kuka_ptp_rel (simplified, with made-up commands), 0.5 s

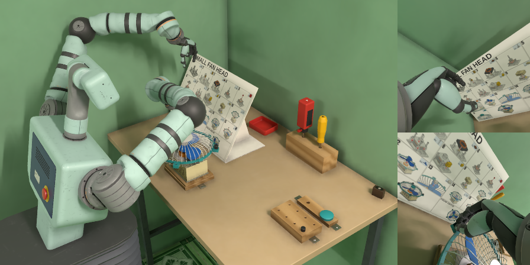R joints 129 21 -89 85 112 -112 147, 542 90 130, 4 -3 -100, 94 -34 5, 2, tips 14 33 104, 20 45 104, 6 51 105. L joints 160 60 -130 83 -95 79 -141, 627 221 312, 0 0 -100, -94 -34 0, 28, tips 13 -11 104, 12 -68 105, 5 -37 62. Torso joints 128. Base. Camera -167 -1153 1006, 43 73 -54, 84 -54 -5

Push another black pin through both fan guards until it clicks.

R: PTP_REL {A1 -0.09, A2 0.13, A3 -0.08, A4 0.24, A5 -0.15, A6 0.10, A7 0.09}
R: GRIP(0.0)
R: SET_thumb({thumb_x -1.2, thumb_y -0.6, thumb_z 0.0})
L: PTP_REL {A1 0.06, A2 -0.02, A3 0.00, A4 0.04, A5 -0.01, A6 0.04, A7 0.03}
L: GRIP(28.5)
